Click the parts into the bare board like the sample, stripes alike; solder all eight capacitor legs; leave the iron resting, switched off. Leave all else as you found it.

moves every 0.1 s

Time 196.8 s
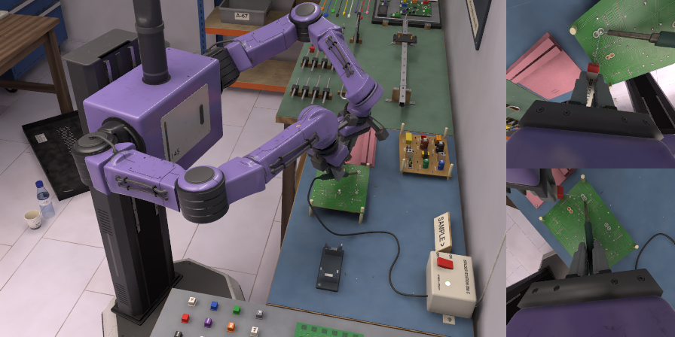C537 R553713527530590531572500431014e476665451 L562720561487597520417500444017e540651628

R497494498499501501500 L498496502
R493493500 L495499503
R488496503 L490499505
R481499507 L482499508
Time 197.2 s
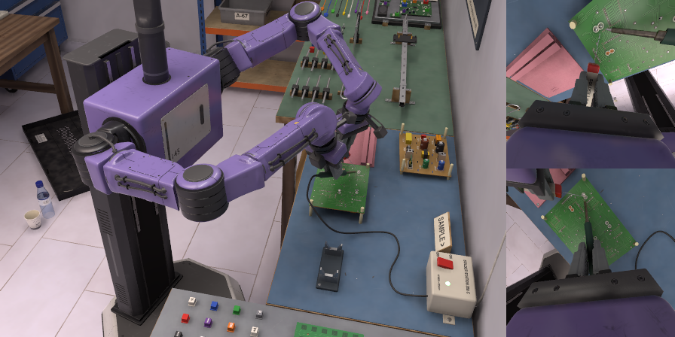C537 R551711527530590530572500430014e475664451 L561719562487597520417500444017e539651629

R477500510 L477499510
R478499510 L477500510
R482500508 L482500508
R490502506 L489500505
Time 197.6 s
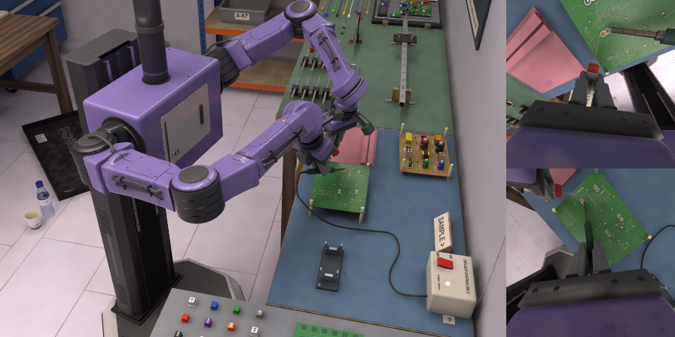C537 R544711530530590530572499430014e474663449 L553719566487597520417500444017e537652634

R497505504
R501505502 L500502499e502504499
R501504501 L502505497
L502506497
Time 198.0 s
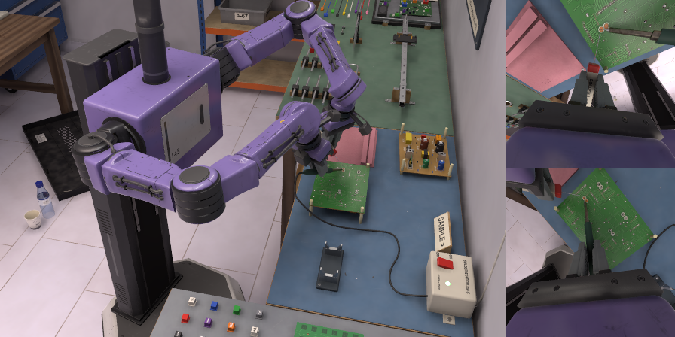C537 R543713531530590530572500430014e474664449 L553719566487597520417500444017e537653634

R500502500 L501505498
hold
L500501500
hold
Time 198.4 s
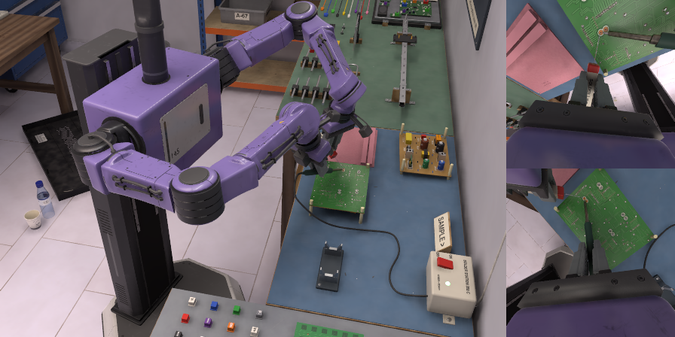C537 R543713531531590531572500430014e474664449 L553721565487597520417500444017e537653634

hold
hold
hold
hold
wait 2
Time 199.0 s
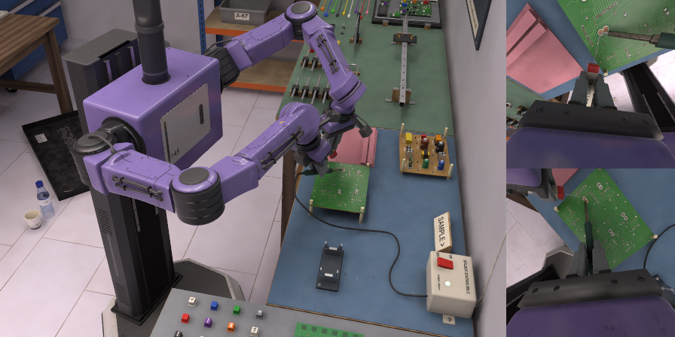C537 R543713531531590531572500430014e474664449 L553721565487597520417500444017e537653634

hold
hold
hold
hold
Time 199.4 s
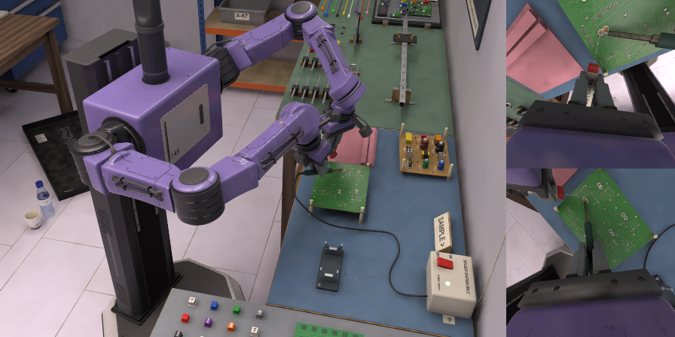C537 R543713531531590531572500430014e474664449 L553721565487597520417500444017e537653634

hold
hold
hold
hold
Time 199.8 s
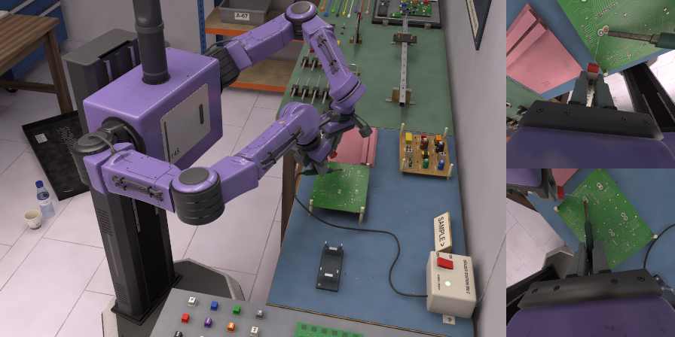C537 R543713531531590531572500430014e474664449 L553721565487597520417500444017e537653634

hold
hold
L499497501
R500500500 L499494502
R499497499 L499494502
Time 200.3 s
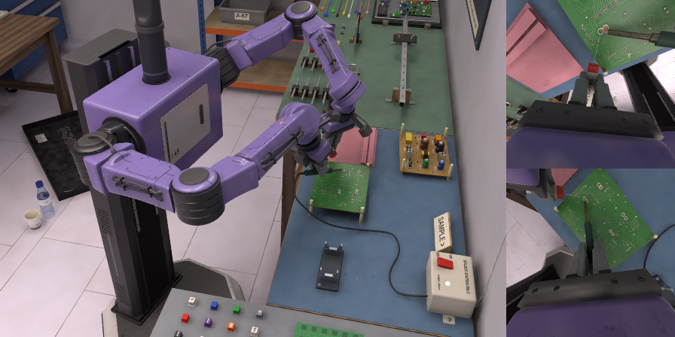C537 R543713531530590531572500430014e474664449 L553720566487597520417500444017e537653634

R498494498
R497494495 L498499497
R498496492 L497500494
R499501494
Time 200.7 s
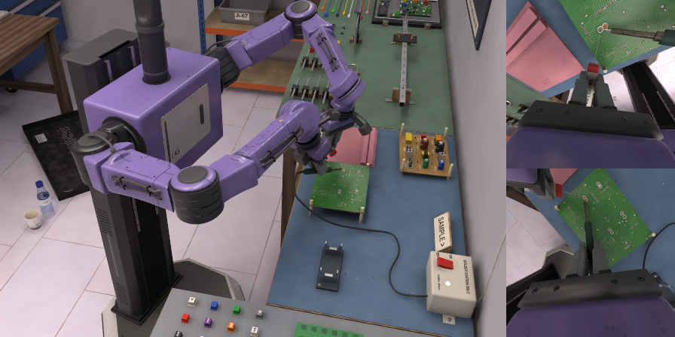C537 R543712530530590530572500430014e473663448 L552719565487597520417500444017e537652634

R501504498 L499500496
R501505501 L501502498
R501504502 L502504498
L502505498
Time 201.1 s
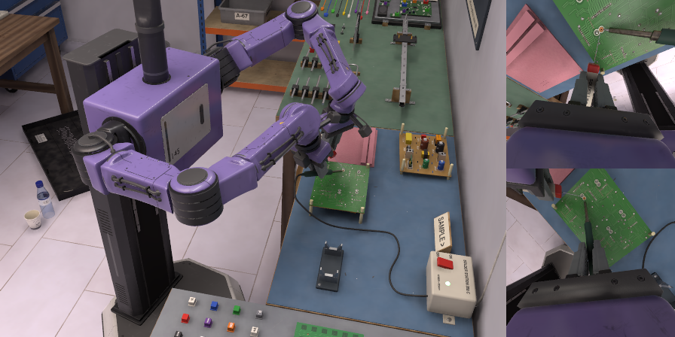C537 R543713530530590530572500430014e473664448 L552720564486597520417500444017e538652633

L501504498
hold
R500501500
hold
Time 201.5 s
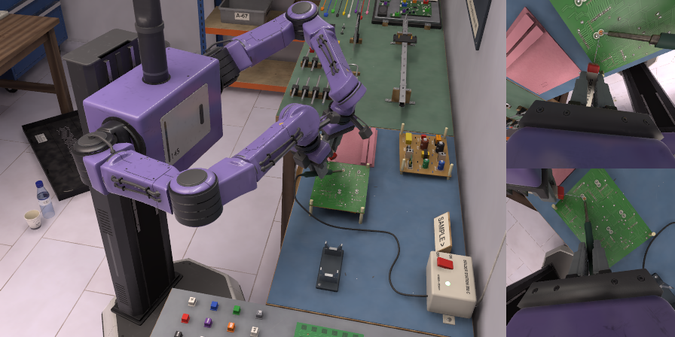C537 R543713530530590531572500430014e473664448 L552721564487597520417500444017e538652633

hold
hold
hold
hold
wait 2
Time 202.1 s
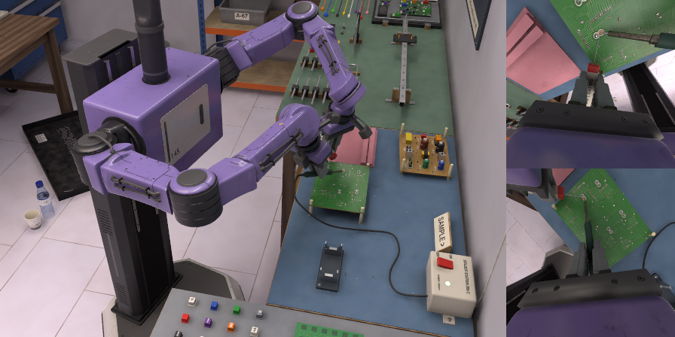C537 R543713530530590531572500430014e473664448 L552721564487597520417500444017e538652633

hold
hold
hold
hold
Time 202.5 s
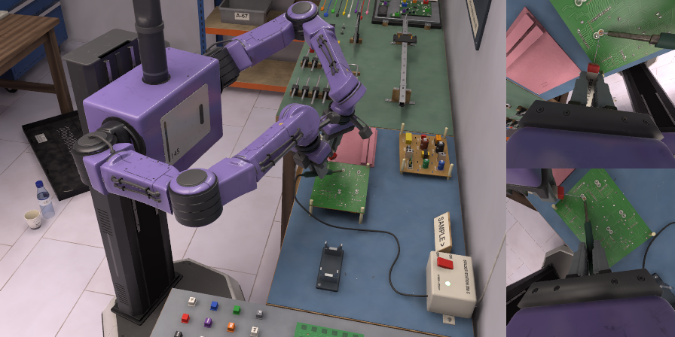C537 R543713530530590531572500430014e473664448 L552721564487597520417500444017e538652633

hold
hold
hold
hold
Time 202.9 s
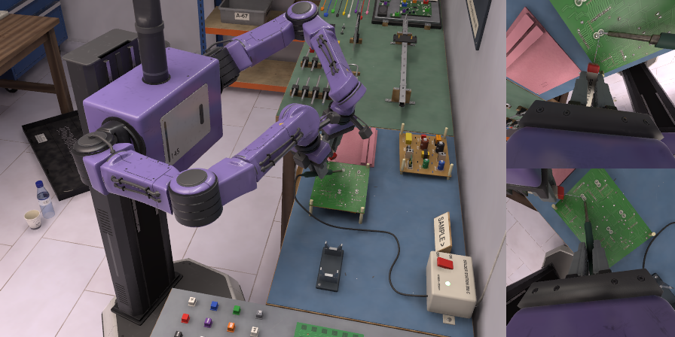C537 R543713530530590531572500430014e473664448 L552721564487597520417500444017e538652633

hold
hold
L499497501
R500500500 L498494502
R499497499 L498494502
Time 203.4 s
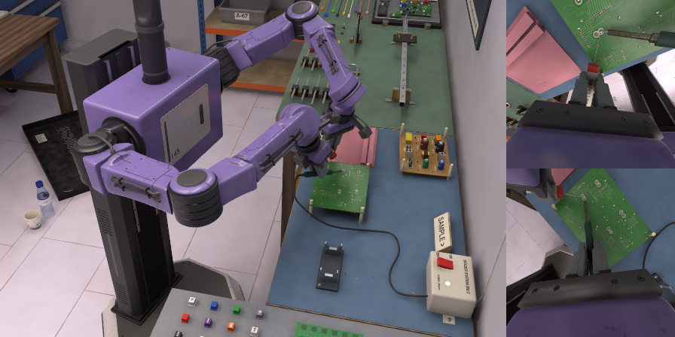C537 R543713530530590531572500430014e473664448 L552720564487597520417500444017e538652633

R498494497 L499496501
R500491495 L500497501
R504491491 L500495500
R511490483502498499500 L500491500
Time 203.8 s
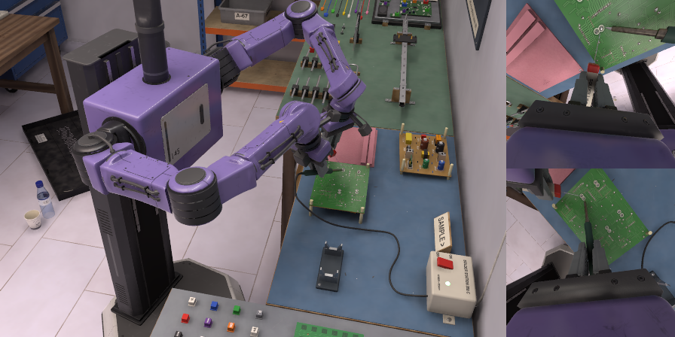C537 R543711528530590530572500430014e472663447 L552718564487597520417500444017e537652633

R516489474504495498500 L500487500
R522489465507491496500 L500485500
R525491460510488495500 L500485499
R528494458513485493500 L499488499
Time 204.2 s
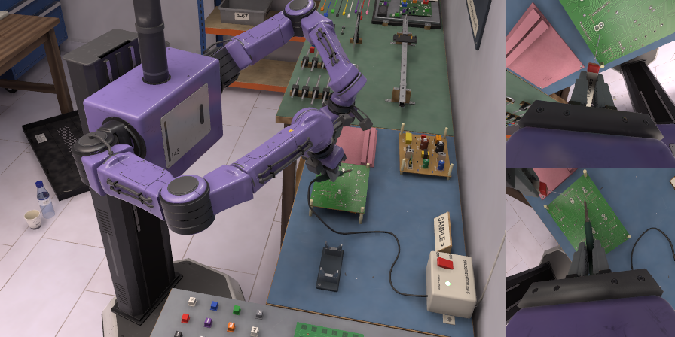C537 R550707518530587539578502437014e469665442 L552714564487597520417500444017e536650634

R529496457514484492500 L500491499
R528497457514483492500 L500495500
R528496457514482492500
R527496456514482492500
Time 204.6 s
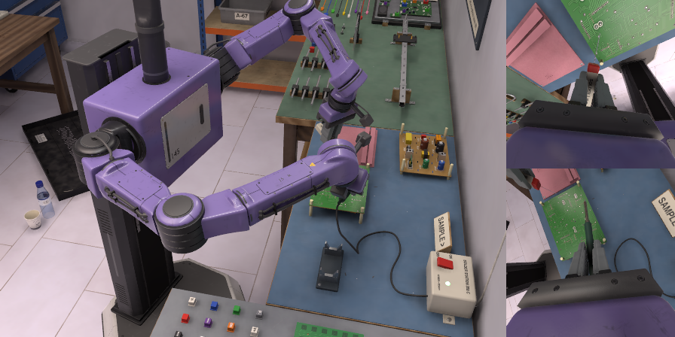C537 R559706503527576559589504455014e467673440 L552711564487597520417500444017e536649633

R526496456513483492500
R519499453511485493500
R511501450509488494500
R498506445506492496500
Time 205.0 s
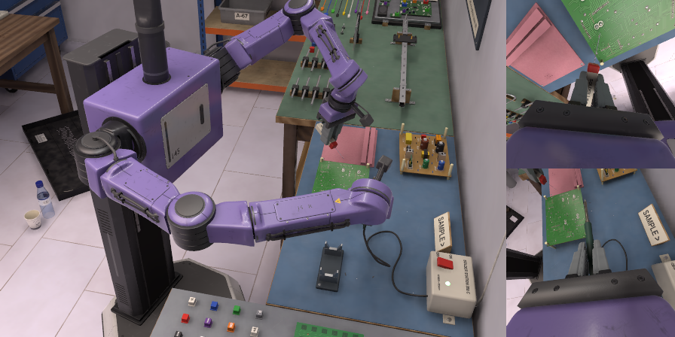C537 R567705486520564574596501472014e472676445 L552711564487597520417500444017e536649633

R487509443504496497500
R475513451
R466517463
R459521483
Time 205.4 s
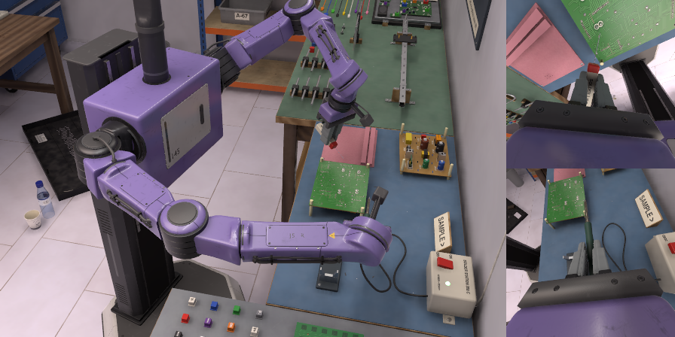C537 R560709469520561577597500476014e466678439 L552711564487597520417500444017e536649633

R456524497
R461526505
R470527506
R483527504
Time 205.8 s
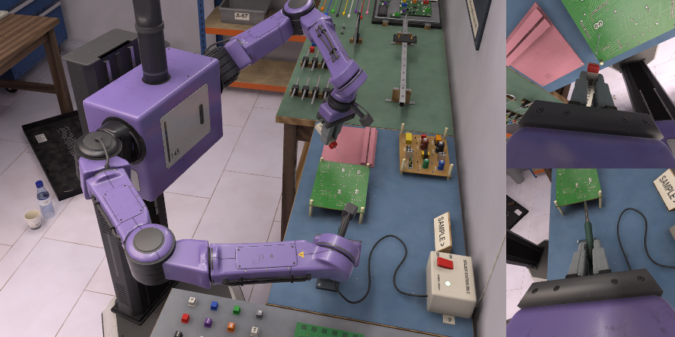C537 R546718469520561577597499476014e452684429 L552711564487597520417500444017e536649633

R493525503
R498520501
R500515501
R500510500
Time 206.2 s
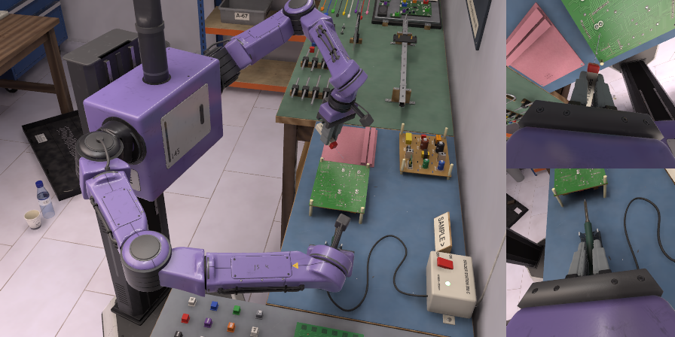C537 R545726469519561577597500476014e450687429 L552711564487597520417500444017e536649633

R500506500
R500503500
R500501500500500500514
hold
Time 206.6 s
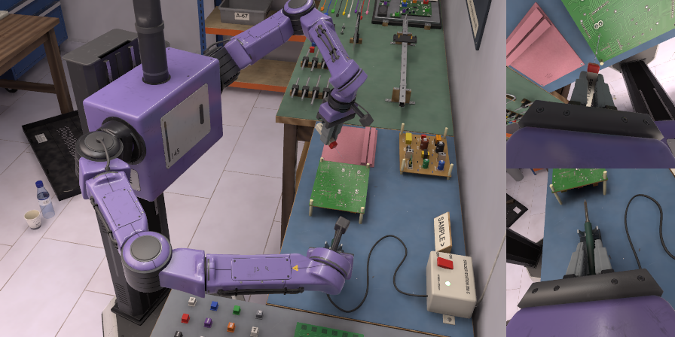C537 R545727469519561577597500476028e450688429 L552711564487597520417500444017e536649633

hold
hold
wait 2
R500495500 L502500499500495500500
R500489500 L505499498500487499500
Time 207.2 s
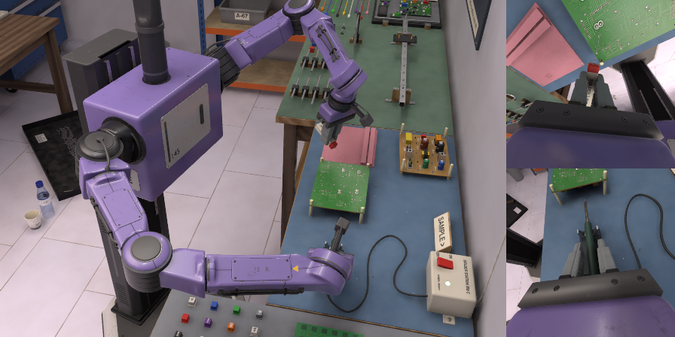C537 R545727469519561577597500476028e450688429 L552711564486597520418500443017e536649633

R502479499499500499500 L510499495500475497500
R505472499497501498500 L515498492500463495500
R516470497492503496500e506487501 L520498490500453494500e500494495
R528474495486505492500 L523498489500447493500e500494494
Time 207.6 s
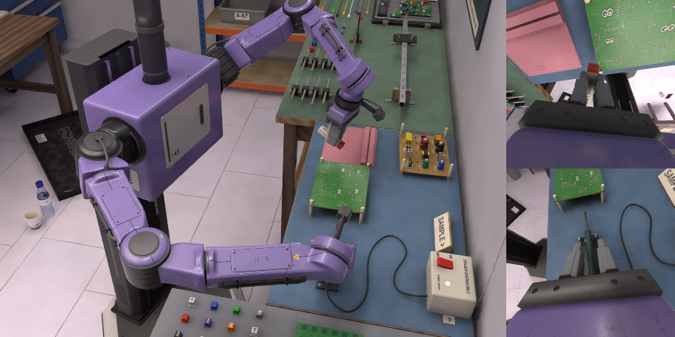C537 R546719469521564574597497475028e451684429 L557711562484598514445503416017e536646632

R542482493479508488500 L525498488500445493500e499493495
R552488491475510485472 L525498488500445492500e499491494
R558492489472511484500 L525497488500445492500
R560492488471512483500 L525497489500444492500
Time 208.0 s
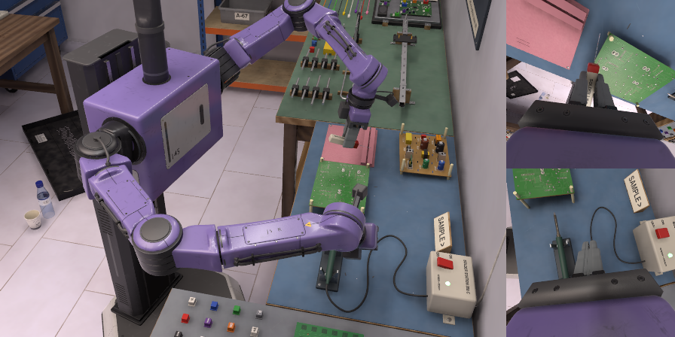C537 R563714466538576552592475469000e458678432 L565710558487599504509506401017e536644630

R560492488470512482500 L526497489500444493500
R560491488470512482500 L527498490500444493500
R560490487470512482500 L526498490501444494500e499486483
R559490487470512482500 L526499490503444495500e500485478
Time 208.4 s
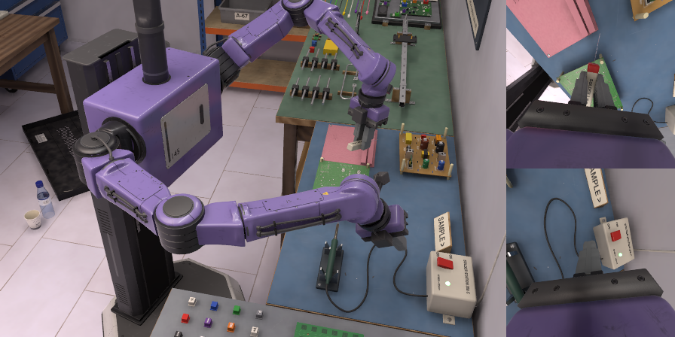C537 R583711462559579518580447471000e468672441 L574710554494600498570503428017e535638625

R555492488472511483500 L525502491504444498500e502485471
R549496490475510485500 L524503491506445500500e503485465
R536505492481507488500 L524504491506445501500e503488461
R523515495487505492500 L523504491507444502500e504492459
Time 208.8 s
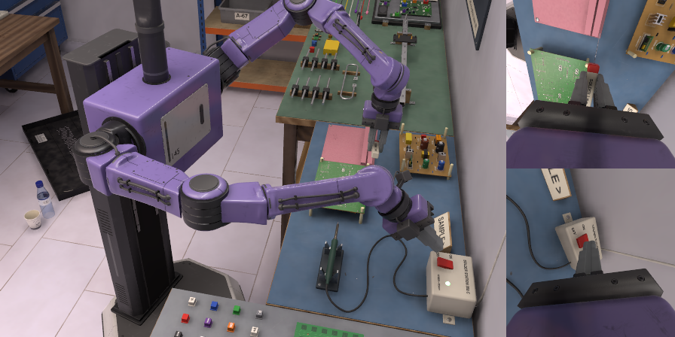C537 R601709458572568488566427482000e478671453 L583711551496600502599505487017e536633614

R511522497 L523504491507444502500e504497458
R504524498 L522505490507444502500e505501458
R501520499 L523505490506444502500e505506459
R500515499 L523505490506444502500e506510461
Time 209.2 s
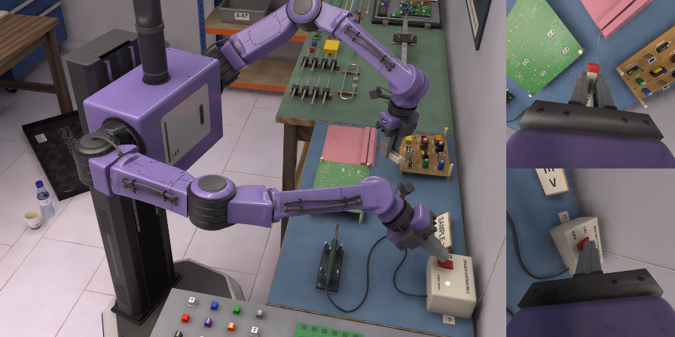C537 R603717457574565482563424484000e480675456 L591712547490599505585506553017e537633599

R500510500 L523506491506446502500e507516464
R500508500 L523509491506449502500e509521467
L523518491505458502500
R500506500500500501500 L522527492504469501500
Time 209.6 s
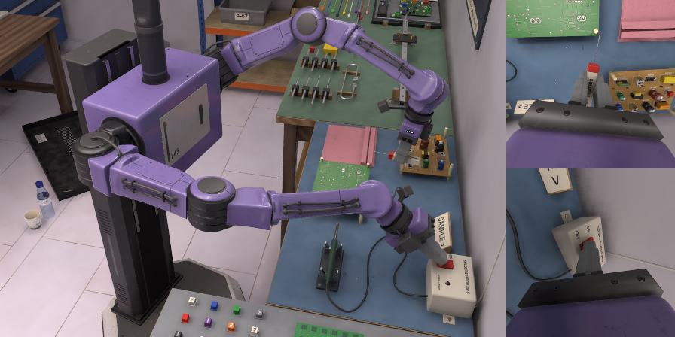C537 R603718457575564482562423485000e479676456 L599715544484599504538502592017e540640587

R501499500 L517535494502482500500
R501492500 L511539497501492500500
R501485500 L505537499
R501482500 L500533500
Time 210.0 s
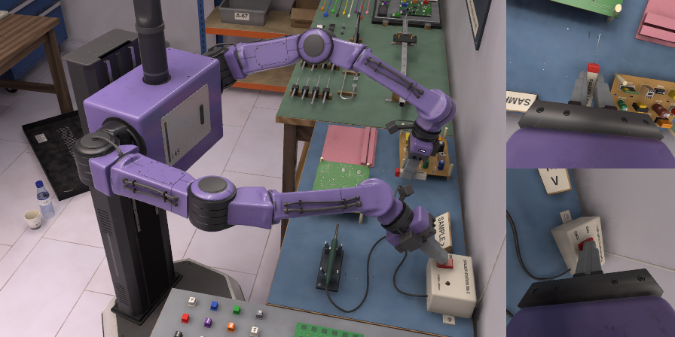C537 R603717457574564482563424485000e479675456 L603728543483598504523500597017e543650582

R500486500 L498524501
L497518501
L499511500
L499507500
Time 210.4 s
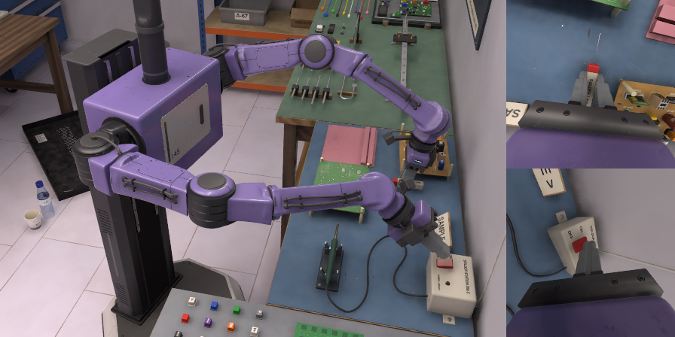C537 R604713457574564482563424485000e480673456 L603735543483598504523500597017e544653581

hold
L499501500500500500513
hold
hold
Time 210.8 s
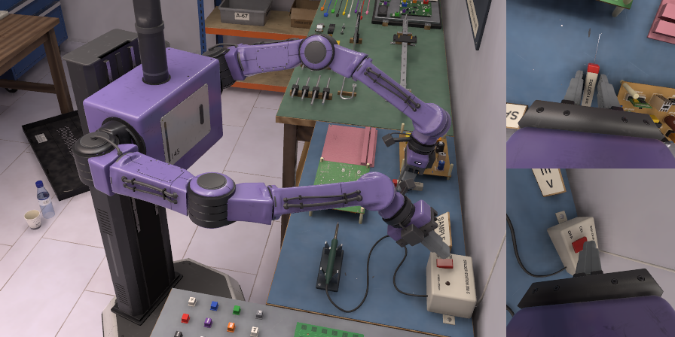C537 R603713457574564482563424485000e479673456 L603736543483598504523500597030e544653581

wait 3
R502496499 L501495500
R504491498 L502489500
R506483497 L502479501
R505477495 L499470502
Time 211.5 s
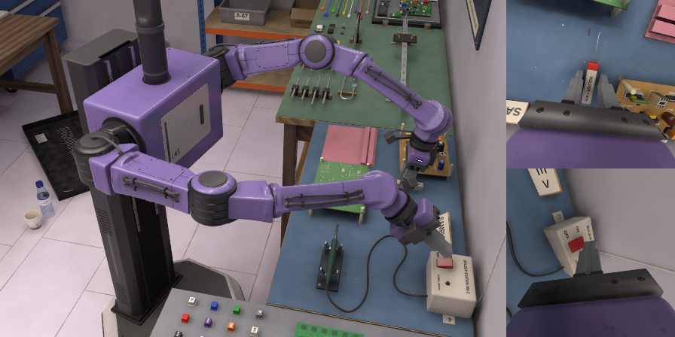C537 R605711457574565482563424485000e480672458 L603733543483598504523500597030e544652581

R494476489 L491463508
R479479484 L481460514
R460485479 L473460519
R446491477 L469461521e481456533
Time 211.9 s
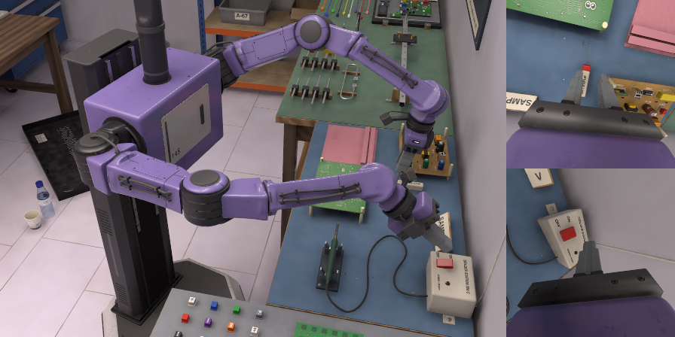C537 R600704452574564482563423485000e475668450 L599720547483599504523500597030e540640587

R437496476 L474469518e483467528
R435498476e441496448 L481478514e487478521
R435498475 L490489508e493489510
R435499475
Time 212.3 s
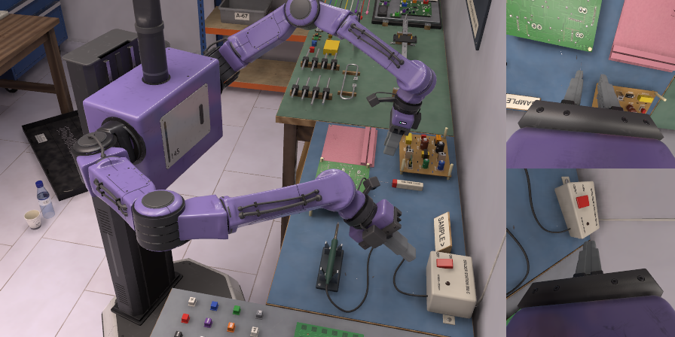C537 R578702444575564482562423485000e456665431 L591711552483599504523500597030e535630596

R435499475
R435498475
R434498475
R435498476
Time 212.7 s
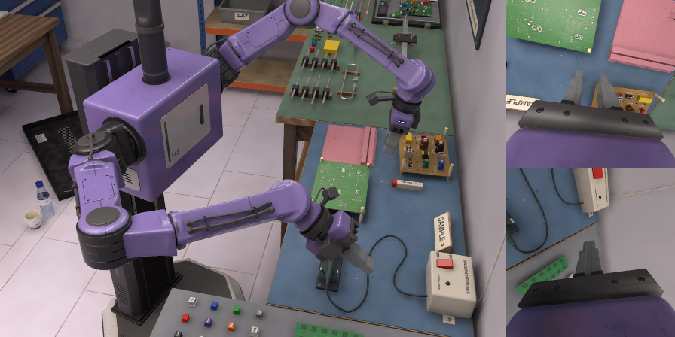C537 R555701435575564482562423485000e433665422 L591711552483598504523500597030e535630596

R440498478
R448499480
R461499485
R474500490 L500500500
